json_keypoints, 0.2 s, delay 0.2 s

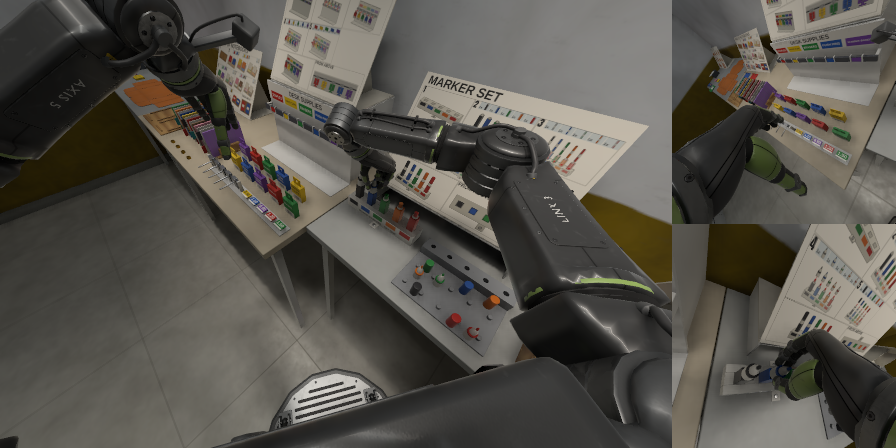R 573 -232 111, 0 0 -100, 8 -100 0, 14, tips 15 31 124, 24 61 125, 6 60 126, -10 42 56, -22 42 51. L 556 100 301, 0 0 -100, -100 0 0, 96, tips 15 12 123, 21 -106 124, 4 -106 125, -13 -107 122, -28 -104 102. Base. Camera 101 -16 523, 64 -14 -76, -21 -98 0
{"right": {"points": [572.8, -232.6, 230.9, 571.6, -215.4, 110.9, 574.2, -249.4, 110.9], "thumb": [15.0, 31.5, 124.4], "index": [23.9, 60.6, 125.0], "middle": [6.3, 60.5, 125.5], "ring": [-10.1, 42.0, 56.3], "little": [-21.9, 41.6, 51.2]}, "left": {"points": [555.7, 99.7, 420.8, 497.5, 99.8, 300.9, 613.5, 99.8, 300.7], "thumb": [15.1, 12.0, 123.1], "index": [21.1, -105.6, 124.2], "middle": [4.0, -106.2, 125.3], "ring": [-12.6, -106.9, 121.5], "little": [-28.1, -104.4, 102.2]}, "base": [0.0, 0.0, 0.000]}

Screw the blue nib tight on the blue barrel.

{"right": {"points": [572.3, -232.6, 231.3, 561.8, -211.0, 111.3, 582.7, -254.3, 111.3], "thumb": [14.9, 24.6, 124.4], "index": [24.2, 68.0, 125.1], "middle": [6.3, 68.3, 125.7], "ring": [-10.1, 42.1, 60.3], "little": [-20.9, 39.7, 54.2]}, "left": {"points": [555.1, 99.3, 420.2, 497.0, 99.5, 300.3, 613.0, 99.5, 300.2]}}
